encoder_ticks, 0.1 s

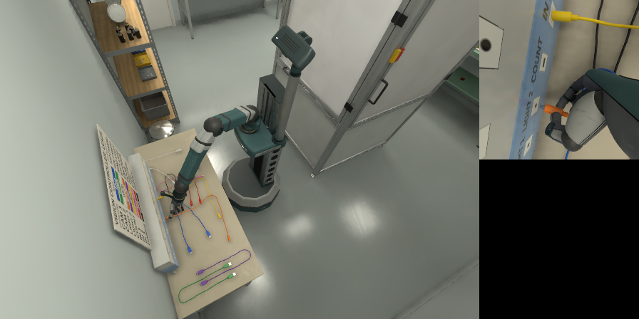R joints -26 57 78 15 145, 710 328 44, 58 67 -46, -4 -53 -84, 2, tips 19 34 106, 19 56 108, 6 45 63. Torso joints 621. Base. Camera 520 843 1283, -23 -49 -84, -91 41 1
1750,2698,2937,2223,3694,2,19,34,106,19,56,108,6,45,63,621,0,0,2048

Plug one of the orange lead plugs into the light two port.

1750,2697,2938,2222,3695,0,20,44,101,21,47,103,6,45,63,621,0,0,2048
